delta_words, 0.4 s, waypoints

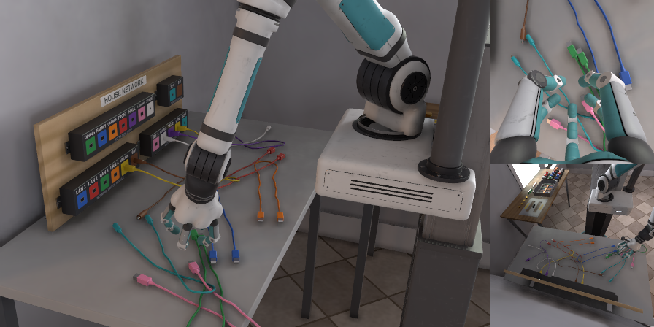R -102 630 1029, -18 87 46, 31 50 -81, 44, tips 0 -30 147, 28 -9 147, 18 24 147, -18 25 147, -28 -9 147. Base. Camera 707, 1 41 91, 100 -3 0

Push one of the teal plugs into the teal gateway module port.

R left 14 up 14 away 18 tipaway 1 close 7t500505500i495501500m497496500r503496500l506502500 B500500500
